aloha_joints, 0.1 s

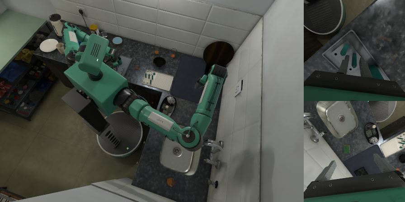R joints 9 111 5 104 114 -98 15, 429 -546 1362, 0 0 -100, 0 100 0, 110. L joints 74 62 -115 118 -118 60 -143, 415 314 899, 0 -1 -100, 47 88 -1, 30. Torso joints 802. Base. Camera -169 -551 2223, 35 23 -91, 62 -79 4
[1.299, 1.091, -2.014, 2.064, -2.059, 1.041, -2.492, 0.27, 0.154, 1.943, 0.093, 1.811, 1.993, -1.717, 0.262, 1.00, 0.802, 0.000, 0.000, 0.000]

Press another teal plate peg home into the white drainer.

[1.298, 1.092, -2.015, 2.066, -2.063, 1.040, -2.488, 0.27, 0.155, 1.942, 0.093, 1.812, 1.993, -1.717, 0.262, 1.00, 0.802, 0.000, 0.000, 0.000]
